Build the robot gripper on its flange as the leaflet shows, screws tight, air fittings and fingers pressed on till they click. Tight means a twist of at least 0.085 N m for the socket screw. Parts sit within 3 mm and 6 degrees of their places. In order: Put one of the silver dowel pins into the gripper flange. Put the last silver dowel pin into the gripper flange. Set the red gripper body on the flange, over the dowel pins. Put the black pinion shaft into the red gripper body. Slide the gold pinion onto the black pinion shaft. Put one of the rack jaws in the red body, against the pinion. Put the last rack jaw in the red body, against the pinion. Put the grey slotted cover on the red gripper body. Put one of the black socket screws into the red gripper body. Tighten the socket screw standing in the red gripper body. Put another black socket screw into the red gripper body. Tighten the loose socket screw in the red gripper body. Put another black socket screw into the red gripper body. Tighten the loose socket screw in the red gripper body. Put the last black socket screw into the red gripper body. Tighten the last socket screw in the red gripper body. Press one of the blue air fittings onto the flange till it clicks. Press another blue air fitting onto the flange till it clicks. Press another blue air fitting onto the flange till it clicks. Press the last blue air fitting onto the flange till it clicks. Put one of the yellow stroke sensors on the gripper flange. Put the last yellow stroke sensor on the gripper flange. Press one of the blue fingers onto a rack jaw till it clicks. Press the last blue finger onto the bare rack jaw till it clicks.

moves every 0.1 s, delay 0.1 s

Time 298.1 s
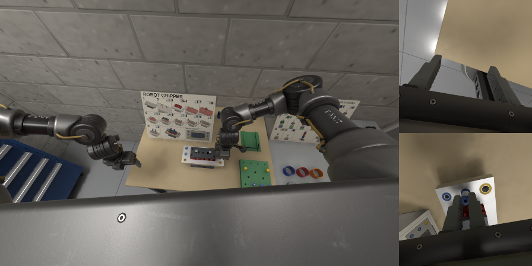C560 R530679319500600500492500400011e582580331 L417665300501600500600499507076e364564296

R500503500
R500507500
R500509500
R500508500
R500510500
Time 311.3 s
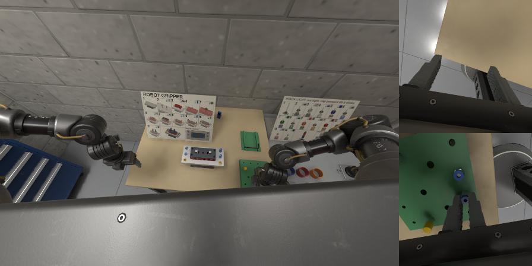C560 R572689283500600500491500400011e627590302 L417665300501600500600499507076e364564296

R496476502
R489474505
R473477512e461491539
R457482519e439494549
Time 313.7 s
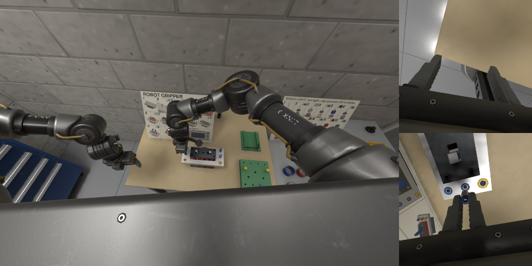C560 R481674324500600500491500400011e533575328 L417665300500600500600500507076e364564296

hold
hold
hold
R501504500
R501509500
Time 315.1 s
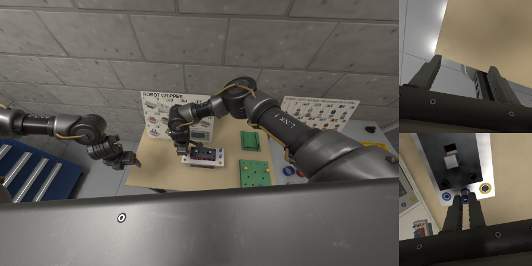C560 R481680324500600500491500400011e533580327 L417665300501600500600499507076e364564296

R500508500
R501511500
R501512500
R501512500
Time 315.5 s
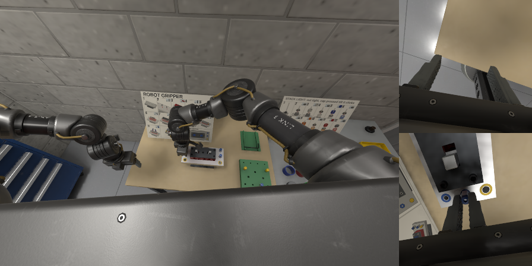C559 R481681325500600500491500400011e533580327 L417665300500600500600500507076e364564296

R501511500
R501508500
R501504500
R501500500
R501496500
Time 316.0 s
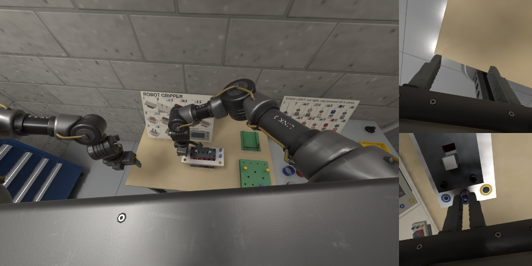C559 R481680324500600500491500400011e533580327 L417665300501600500600499507076e364564296

hold
hold
hold
R500495500500500500515
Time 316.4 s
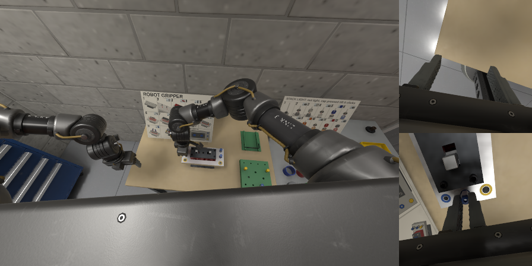C560 R481680324500600500491500400011e534580327 L417665300501600500600499507076e364564295

hold
hold
hold
R501496500
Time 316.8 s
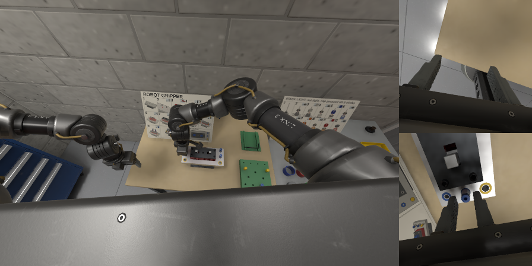C560 R481679324500600500491500400026e533579327 L417665300501600500600499507076e364564296

R500488500
R505477498
R514467494
R529469488e527480514
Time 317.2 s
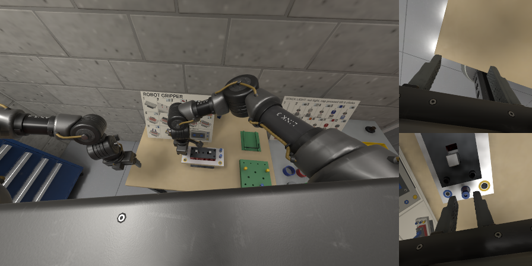C560 R482675323500600500491500400026e535576328 L417665300501600500600499507076e364564295

R546480481e540486514
R559494476
R564504474
R564510473
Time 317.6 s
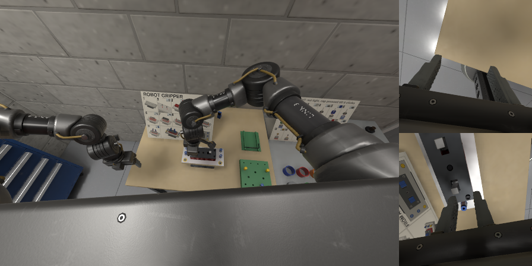C560 R500666316500600500491500400026e555572334 L417665300501600500600499507076e364564296

R563512473
R562511474e552510497
R562511474e551508494
R563511474
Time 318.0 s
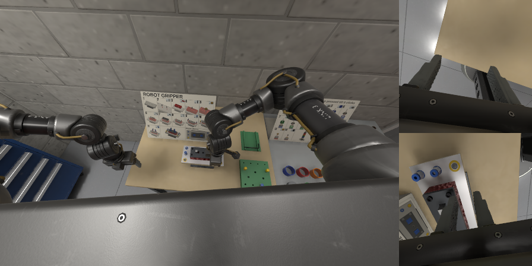C560 R524670306500600500491500400026e575576333 L417665300501600500600499507076e364564296

R562511473
R562511474
R562511474
R562511474
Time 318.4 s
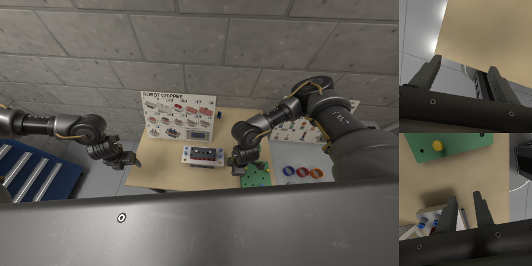C560 R549675296500600500491500400026e600581325 L417665300501600500600499507076e364564296

R562511474
R559512475e579506440
R554512478
R542515483
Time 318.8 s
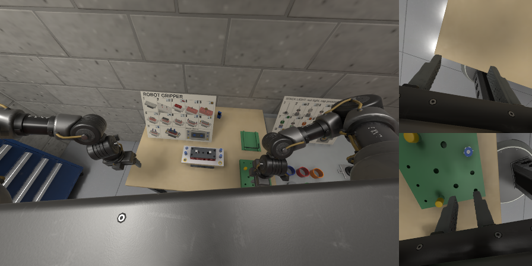C560 R573679286500600499491499400026e630583304 L417665300501600500600499507076e364564295

R526519490
R511521496
R504519499
R501513500
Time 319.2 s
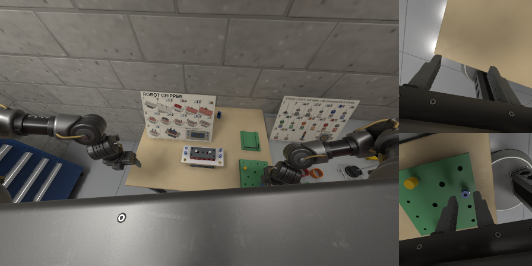C559 R582687282500600500491500400026e637585294 L417665300501600500600499507076e364564296

hold
R500502500
hold
R499500500
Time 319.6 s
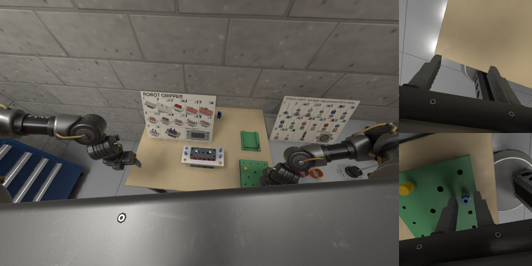C560 R582689282500600500491500400026e637586293 L417665300500600500600500507076e364564296

hold
hold
hold
R499500499
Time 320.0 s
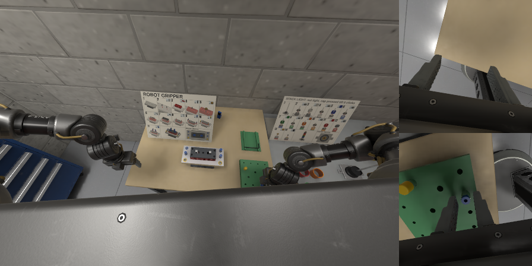C560 R582689282500600500491500400026e637586293 L417665300501600500600499507076e364564296

hold
hold
hold
R500500500500500500474
hold
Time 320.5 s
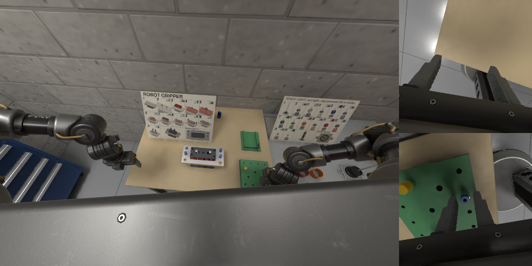C560 R582689282500600500491500400026e637586293 L417665300501600500600499507076e364564296

hold
hold
hold
hold
R500495500
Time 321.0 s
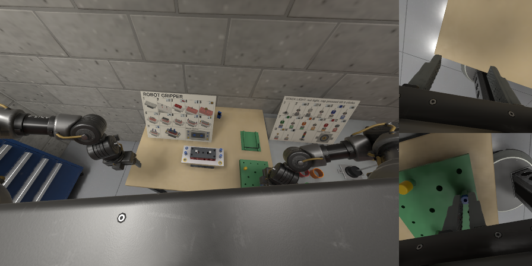C560 R582689282500600500491500400011e637586293 L417665300501600500600499507076e364564296

R500488500
R497476502
R493465504
R480462510e477484538
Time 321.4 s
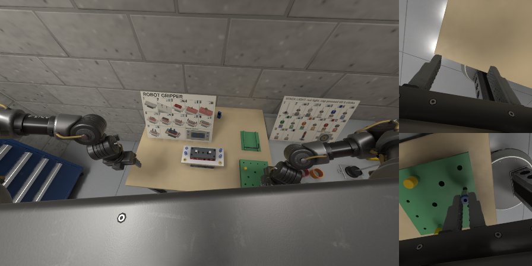C560 R581683282500600500491500400011e637584294 L417665300500600500600500507076e364564296

R463467519
R450477526
R442483530
R440487530
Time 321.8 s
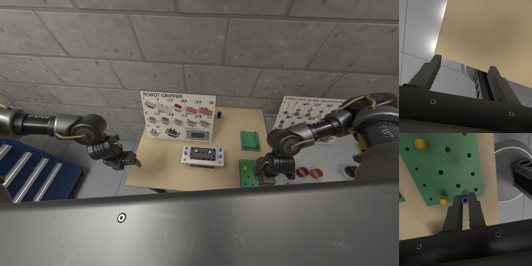C560 R564670291500600500491500400011e615579318 L417665300500600500600500507076e364564295

R441489530
R442489528e435486531
R442489529e439484524
R442488529
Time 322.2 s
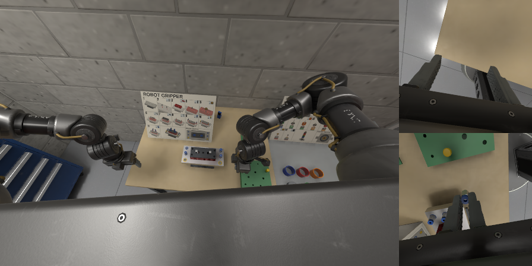C560 R541666303500600500491500400011e589574331 L417665300500600500600500507076e364564296

R441488530e446481515
R442489529e444476512
R442489530e446478508
R441489530e449485503
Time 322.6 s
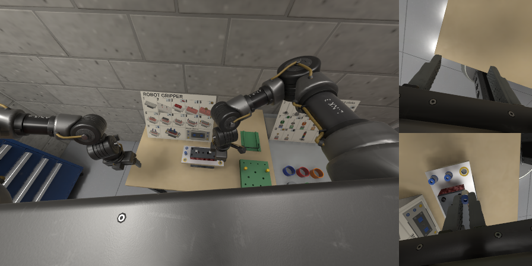C560 R518662314501600500491500400011e567565336 L417665300500600500600500507076e364564296

R441488529e453488500
R442490529501500501500
R442493530
R446502527
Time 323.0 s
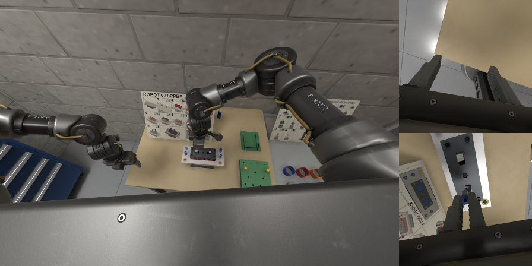C560 R495658326500600500491500400011e548562335 L417665300500600500600500507076e364564296

R456514522
R470528515
R486538508
R497537502
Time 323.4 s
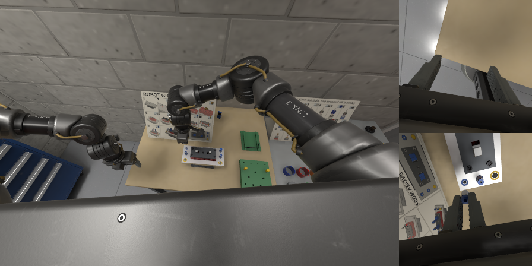C560 R481667333500600500491500400011e535569330 L417665300501600500600499507076e365564296

R502528500
R502516500
hold
hold
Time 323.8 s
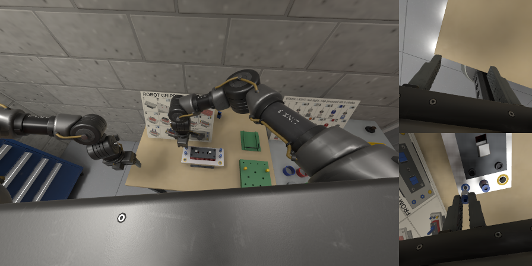C560 R481675333500600500491500400011e534574329 L417665300500600500600499507076e364564296

R501500500
hold
hold
hold
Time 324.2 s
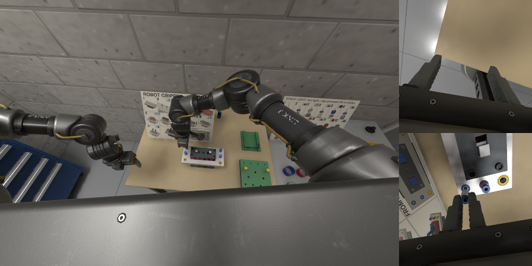C560 R482675333500600500491500400011e534574329 L417665300501600500600499507076e364564296

hold
R501500500
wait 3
R500504500
R499509499
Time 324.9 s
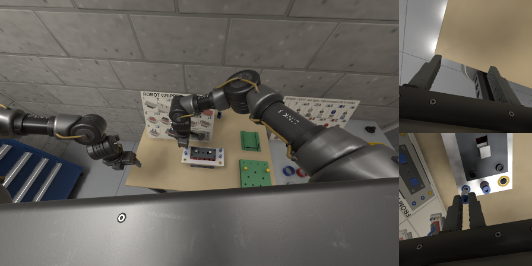C560 R482675333500600500491500400011e534575329 L417665300501600500600499507076e364564296

R499511499
R500508500
R501504500
hold
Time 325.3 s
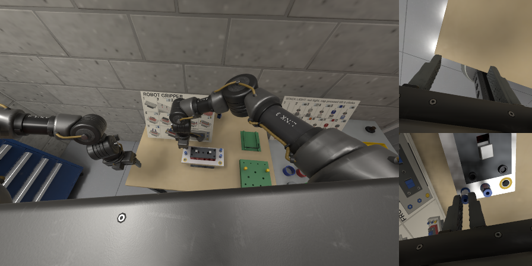C560 R482679333500600500491500400011e534577328 L417665300501600500600499507076e364564296

hold
R500500500
hold
hold
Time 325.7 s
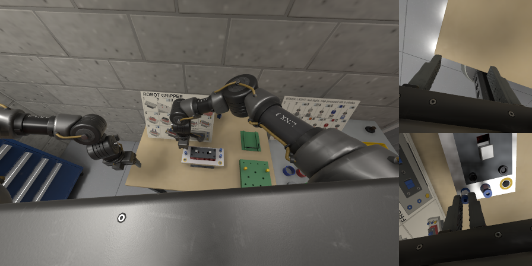C560 R482679333500600500491500400011e533577328 L417665300501600500600499507076e364564296

R501504500
R501507500
R501509500
R500508500
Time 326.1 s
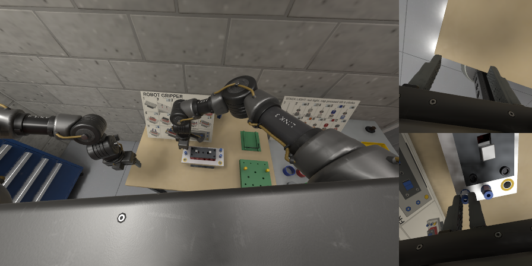C559 R482680333500600500491500400011e533578327 L417665300501600500600499507076e364564296

R500511500
R501513500
hold
R501511500
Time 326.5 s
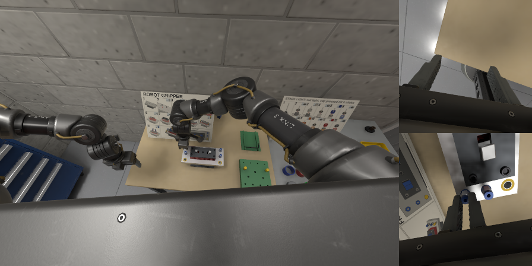C559 R481681334500600501491501400011e533579328 L417665300500600500600500507076e364564297

R501508500
R501504500
R501500500
R501496500
hold
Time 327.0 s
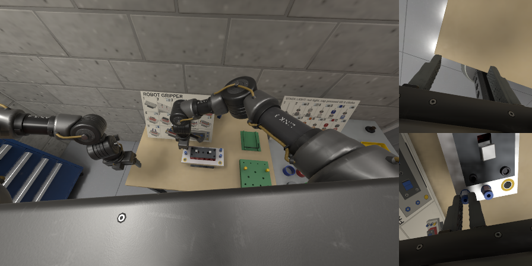C560 R482680333499600500491500400011e534578327 L417665300501600500600499507076e364564296

hold
hold
R501496500500500499517
hold
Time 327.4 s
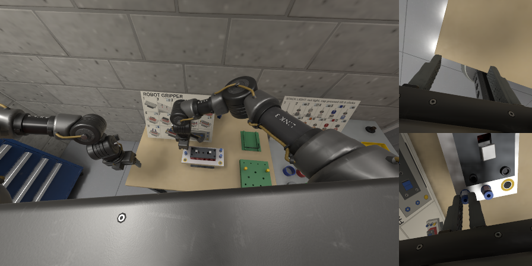C560 R482680333499600500491500400011e533578327 L417665300501600500600499507076e364564295

hold
R500499499
R500496500
R499488500
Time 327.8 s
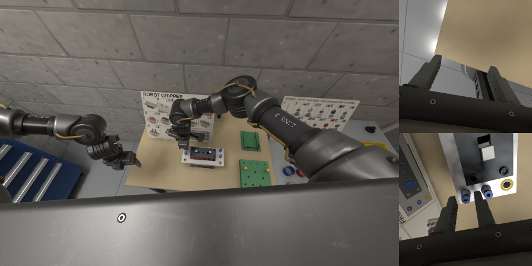C560 R482679333500600500491500400028e533578328 L417665300501600500600499507076e364564296

R504477498
R512466495
R527467491e532477515
R544476485e544483515
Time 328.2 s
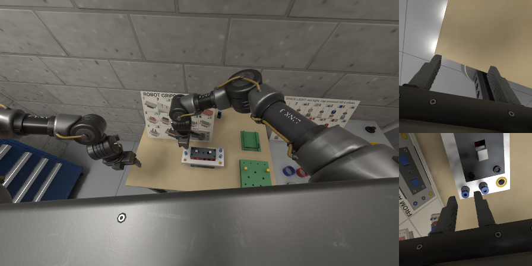C560 R485669332500600500491500400028e540570332 L417665300501600500600499507076e365564296

R557490480e554491513
R562500478e557499509
R563505478e557502505
R562507478
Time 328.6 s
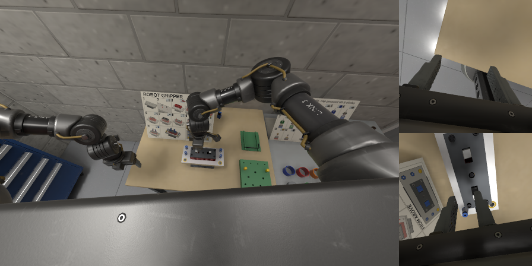C560 R506666324500600501491501400028e561569335 L417665300501600500600499507076e364564296

R561508477
R562508477
R562508477
R562508478e559504486
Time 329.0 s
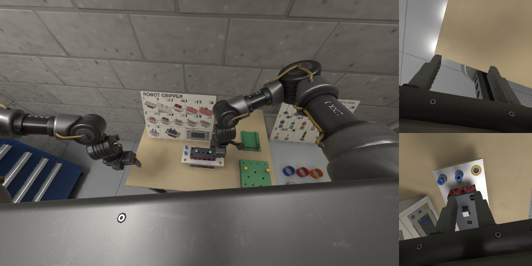C560 R530669316500600500491500400028e584571333 L417665300501600500600499507076e364564296

R562509478e560504481
R561509478500500500500e562503476
R555513480
R544520484
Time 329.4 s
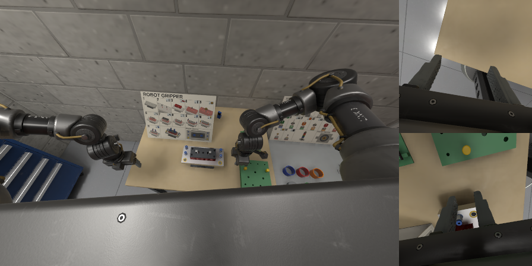C560 R551672308500600500491500400028e602573327 L417665300501600500600499507076e364564295

R529528490
R513534495
R503532499
R499524500
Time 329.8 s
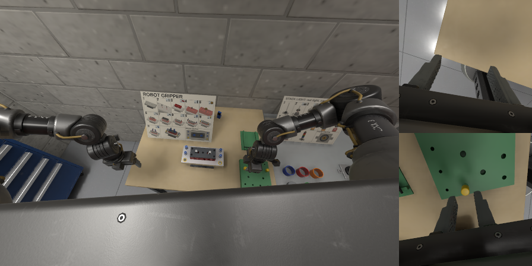C560 R564684304500600500491500400028e615581317 L417665300500600500600500507076e364564296

R499513501
R500505500
hold
hold
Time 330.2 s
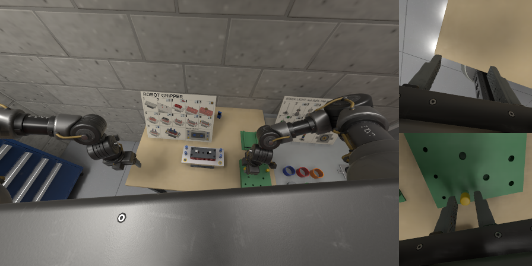C560 R564688304500600500491500400028e615584316 L417665300501600500600499507076e364564296

R500500500
R500500500500500500472
hold
hold
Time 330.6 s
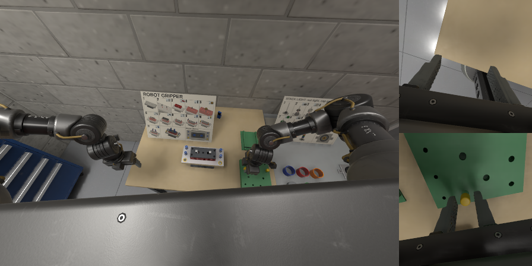C560 R564688304500600500491500400021e615584316 L417665300501600500600499507076e364564296

hold
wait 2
R500499500
R500493500
R500485500
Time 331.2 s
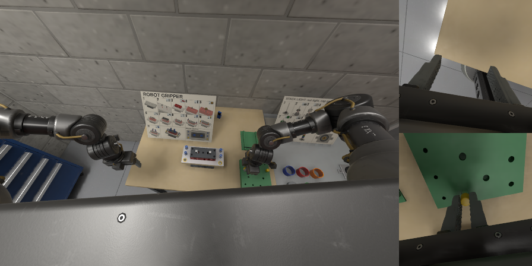C560 R564688303500600500491500400014e615583316 L417665300501600500600499507076e364564296

R499477500e499483508
R496473500
R484475503
R470481506
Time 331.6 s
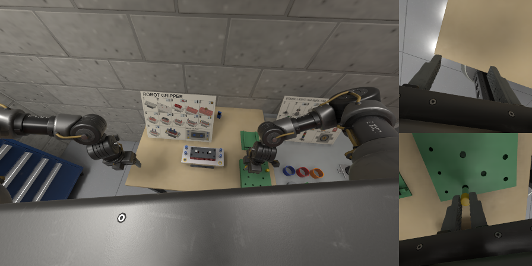C560 R563679304500600501491501400014e613577320 L417665300500600500600500507076e364564296

R455485509
R446487511
R444488511e439493525
R448489510
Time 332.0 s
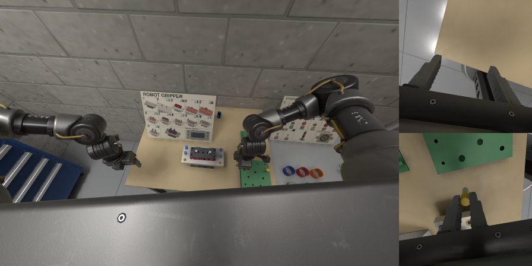C560 R546673307500600500491500400014e593575330 L417665300500600500600500507076e364564296

R458492508
R469497506
R484503503
R494507501
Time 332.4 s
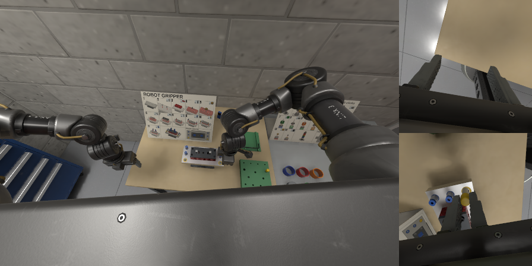C560 R530671310500600500491500400014e579575333 L417665300501600500600499507076e365564296

hold
hold
hold
R500500500
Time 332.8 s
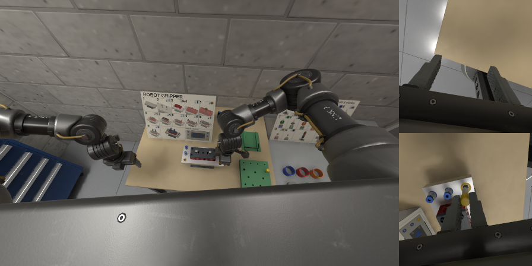C560 R530673310500600500491500400014e579576333 L417665300501600500600499507076e364564296

hold
R500503500
R500507499
R500510499
R500510499
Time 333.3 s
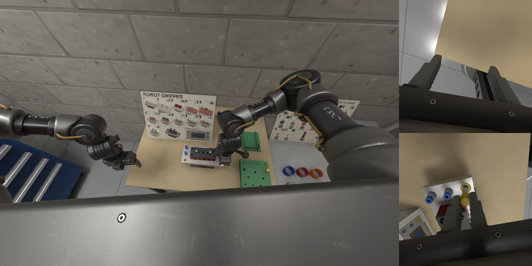C560 R529675310500600500491500400014e579578332 L417665300501600500600499507076e364564296

R500506500
R500503500
hold
hold
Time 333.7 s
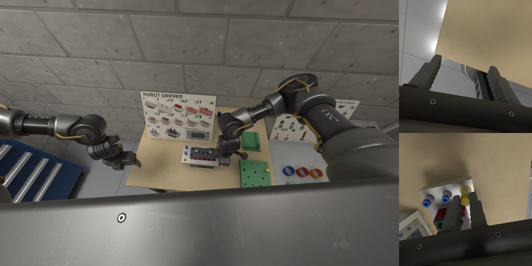C560 R529677310500600500491500400014e579579332 L417665300501600500600499507076e364564296

hold
R500504500
R500508500
R501509500
R501507500
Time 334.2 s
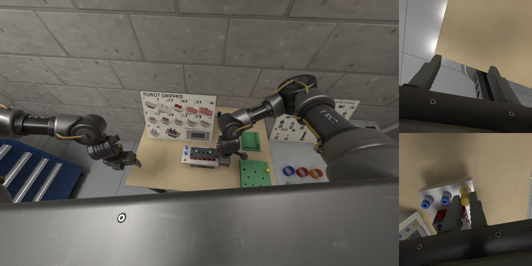C560 R529679310500600500491500400014e579581331 L417665300501600500600499507076e364564296

hold
hold
R500501500500500500514
hold
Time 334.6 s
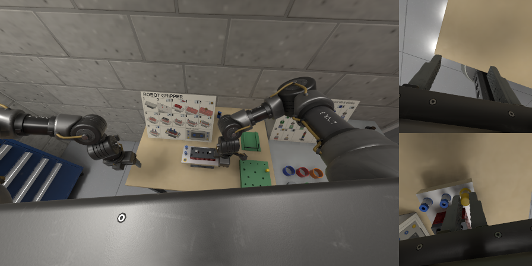C560 R530680310500600500491500400014e579581331 L417665300501600500600499507076e364564296

hold
hold
R500499500
R500493500
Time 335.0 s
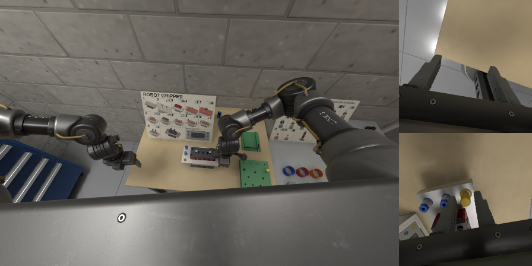C560 R530680310500600500491500400028e579581331 L417665300501600500600499507076e364564296

R500485500
R502479500e500482506
R506477499
R519485497
